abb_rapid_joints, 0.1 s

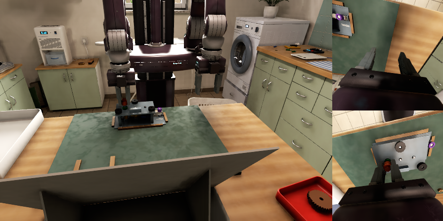R joints -3 10 36 117 0 18 2, 339 -176 104, 0 0 -100, 0 100 0, 21. L joints -9 15 21 115 0 29 9, 380 136 148, 0 0 -100, 0 100 0, 65. Torso joints 788. Base. Camera 1026 -135 444, -86 15 -49, 17 99 1
T_ROB_R: MoveAbsJ [-2.6,9.5,35.8,117.2,0.4,17.5,2.3], vmax, fine, tool0;
T_ROB_R: g_MoveTo 20.9;
T_ROB_L: MoveAbsJ [-9.2,14.9,21.3,115.1,0.4,28.6,8.7], vmax, fine, tool0;
T_ROB_L: g_MoveTo 64.5;
Set_torso [788.5];
Set_base [0.0,0.0,0.0];

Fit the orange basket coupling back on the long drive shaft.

T_ROB_R: MoveAbsJ [-2.6,10.4,36.3,116.8,0.5,16.5,2.3], vmax, fine, tool0;
T_ROB_R: g_MoveTo 0.0;
T_ROB_L: MoveAbsJ [-9.2,15.0,21.2,115.0,0.4,28.7,8.7], vmax, fine, tool0;
Set_base [0.1,0.0,0.0];
